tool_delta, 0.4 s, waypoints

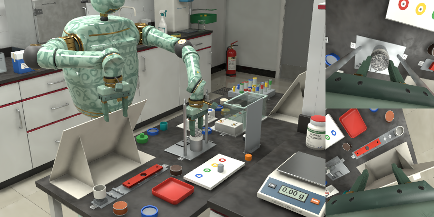R -189 517 1324, 0 100 0, -83 0 -56, 67. L 131 695 1569, 0 100 0, -67 0 -74, 47. Base. Camera 794, -1 35 94, 100 3 0

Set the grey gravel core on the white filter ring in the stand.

R500500500 L500500504500500499487 B500500500
